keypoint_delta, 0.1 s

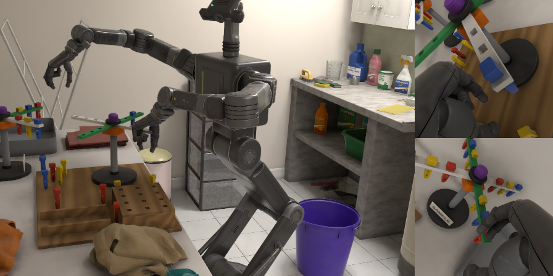R -578 418 1940, 0 100 0, -85 0 -52, 44, tips 15 18 124, 24 76 126, 6 76 125, -10 40 66, -22 39 60. L -191 557 1607, -2 100 0, 88 2 -48, 17, tips 15 -24 125, 15 -69 126, 7 -44 74, -10 -40 66, -21 -39 59. Base. Camera 1542, 1 30 95, 100 -4 0

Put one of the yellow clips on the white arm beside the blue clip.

R500500500505499502497499497t500499501i500501500m500500500l500500500 L521541494508499499500500504t500500500i500500500m500500500r500500500l500500499 B500500500
